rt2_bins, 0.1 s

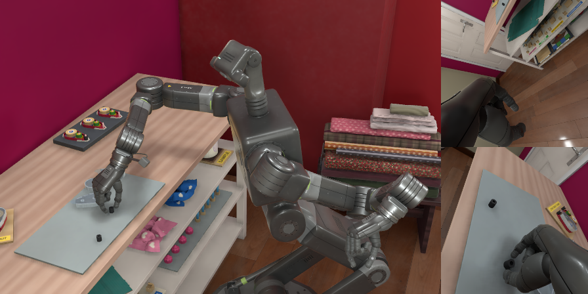R 517 4 847, 0 0 -100, 85 53 0, 12, tips 15 28 125, 15 66 126, 7 43 74, -10 40 66, -21 39 60. L -121 464 921, 11 39 -91, -97 26 0, 12, tips 15 -27 124, 16 -65 126, 7 -44 74, -10 -40 66, -21 -39 59. Base. Camera 401 1533 1941, -13 -85 -51, -99 16 -1

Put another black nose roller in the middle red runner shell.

0 128 128 128 128 128 128 227 128 130 128 128 126 128 128 128 128 128 128 128 128 128 128 128 128 128 128 128 128 223 128 128 128 128 128 128 128 128 128 128 128 128 128 128 128 128 128 128
